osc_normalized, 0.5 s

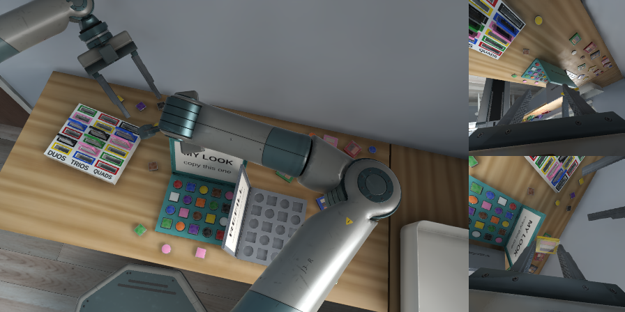R 616 -158 245, 41 1 -91, 88 27 40, 55. L 649 -8 261, -47 -55 -69, 67 -73 13, 82. Camera 251 -254 978, 38 -2 -93, 14 -99 7

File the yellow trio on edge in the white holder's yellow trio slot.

[-0.073, 0.309, 0.084, -0.128, -0.333, 0.421, 0.31, -0.108, -0.209, 0.057, -0.032, 0.214, 0.113, -0.29]
